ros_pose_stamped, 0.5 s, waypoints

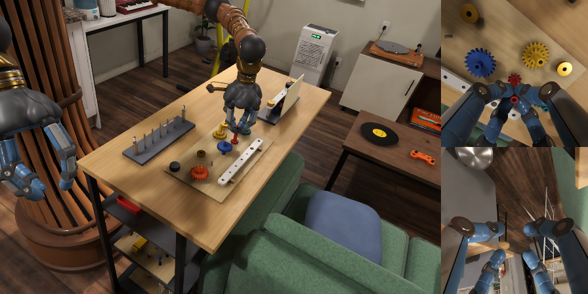R 612 -436 248, 54 -19 -82, 84 23 49, 49, tips 0 -35 179, 34 0 179, 0 34 179, -34 0 179. L 744 165 86, 0 0 -100, -97 23 0, 8, tips 0 14 179, 14 0 179, 0 -14 180, -14 0 180. Camera 1039 -658 703, -30 71 -64, 88 47 11
right_pose: {position: {x: 0.6121, y: -0.4363, z: 0.2484}, orientation: {x: 0.610, y: 0.733, z: 0.102, w: 0.282}}
right_gripper: {position: 0.0492}
right_thumb: {thumb_x: 0.0000, thumb_y: -0.0346, thumb_z: 0.1792}
right_index: {index_x: 0.0337, index_y: -0.0001, index_z: 0.1790}
right_middle: {middle_x: 0.0000, middle_y: 0.0342, middle_z: 0.1790}
right_ring: {ring_x: -0.0342, ring_y: -0.0001, ring_z: 0.1790}
left_pose: {position: {x: 0.7438, y: 0.1646, z: 0.0858}, orientation: {x: 0.622, y: -0.783, z: 0.000, w: 0.001}}
left_gripper: {position: 0.0082}
left_thumb: {thumb_x: 0.0000, thumb_y: 0.0137, thumb_z: 0.1793}
left_index: {index_x: 0.0139, index_y: -0.0001, index_z: 0.1794}
left_middle: {middle_x: -0.0002, middle_y: -0.0142, middle_z: 0.1797}
left_ring: {ring_x: -0.0140, ring_y: 0.0002, ring_z: 0.1795}

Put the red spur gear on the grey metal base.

right_pose: {position: {x: 0.6127, y: -0.4355, z: 0.2492}, orientation: {x: 0.610, y: 0.733, z: 0.102, w: 0.282}}
right_gripper: {position: 0.0489}
right_thumb: {thumb_x: 0.0000, thumb_y: -0.0345, thumb_z: 0.1792}
right_index: {index_x: 0.0343, index_y: -0.0001, index_z: 0.1794}
right_middle: {middle_x: 0.0000, middle_y: 0.0343, middle_z: 0.1794}
right_ring: {ring_x: -0.0343, ring_y: -0.0001, ring_z: 0.1794}
left_pose: {position: {x: 0.7432, y: 0.1648, z: 0.1162}, orientation: {x: 0.622, y: -0.783, z: 0.000, w: 0.001}}
left_gripper: {position: 0.0000}
left_thumb: {thumb_x: 0.0000, thumb_y: 0.0056, thumb_z: 0.1741}
left_index: {index_x: 0.0009, index_y: -0.0001, index_z: 0.1714}
left_middle: {middle_x: -0.0001, middle_y: -0.0018, middle_z: 0.1723}
left_ring: {ring_x: -0.0010, ring_y: 0.0002, ring_z: 0.1715}
